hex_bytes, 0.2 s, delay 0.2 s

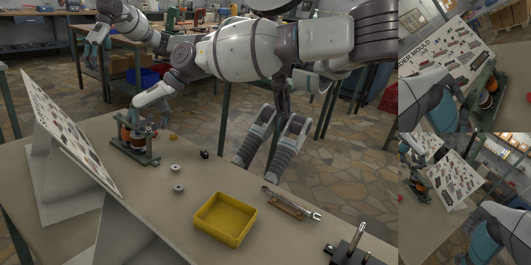R -396 310 1142, 0 100 0, -37 0 -93, 51, tips 21 22 153, 30 93 155, 6 94 154. L -130 401 745, 1 100 -2, 97 0 24, 5, tips 24 -40 133, 26 -77 136, 9 -54 89. Base. Camera 514, 3 47 88, 100 -7 0

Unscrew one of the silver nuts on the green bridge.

8008008008008008009318008008008008008008008008007FE7F780480A801AD9F42800800800800800800800800800800800800
